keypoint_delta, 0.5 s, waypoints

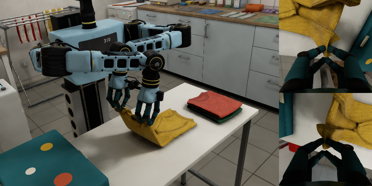R -7 529 786, -14 98 -12, 54 17 82, 0, tips 19 -10 131, 19 6 130, -19 1 130, -19 -8 130. L -122 529 904, -14 98 -12, -54 -18 -83, 1, tips 18 12 130, 19 -6 130, -19 -4 131, -19 4 132. Base. Camera 688, -3 47 88, 100 6 0

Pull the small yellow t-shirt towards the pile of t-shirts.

R498500499500500499500500500t500533477i500459463m500462462r500542463 L498500498503501505498500498t500469480i500541463m500542459r500457459 B501533500
